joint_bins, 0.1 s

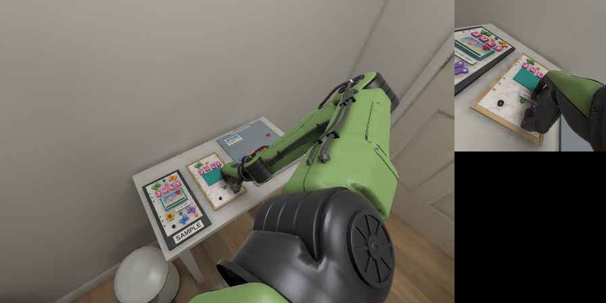R joints -55 92 124 -40 108, 338 -372 7, -1 9 -100, 96 -28 -3, 12, tips 18 28 106, 17 67 108, 7 43 74, -10 40 66. Torso joints 695. Base. Head -51 48. Camera 99 -62 641, 42 -52 -75, -78 -63 0

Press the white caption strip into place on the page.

124 136 126 132 136 34 128 128 128 128 128 128 128 128 128 128 128 128 128 128 128 128 128 128
